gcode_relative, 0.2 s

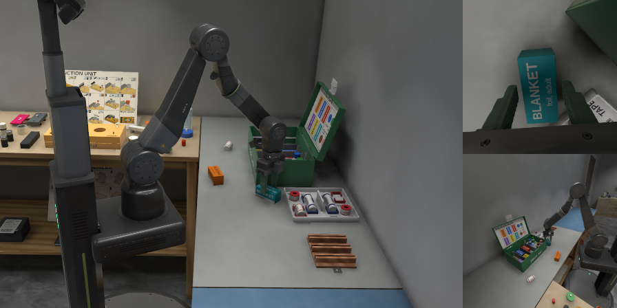R 502 -73 844, 0 0 -100, 91 41 0, 52. Base. Camera -279 -1318 1642, 41 81 -42, 90 -43 4

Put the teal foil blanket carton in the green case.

G91 G1 X0.1 Y0.2 Z-0.5 A0.0 B0.0 C0.0 S36.0
